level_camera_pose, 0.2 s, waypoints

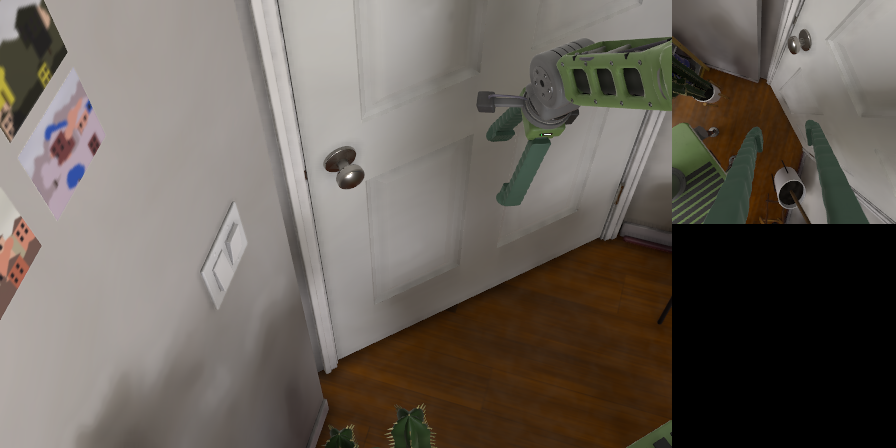R 194 1248 843, -14 96 22, -8 -23 97, 88. Camera 2297, -6 86 51, 100 7 0
R549812461486596522492477597088

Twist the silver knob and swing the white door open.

R530820459474588540530468590071
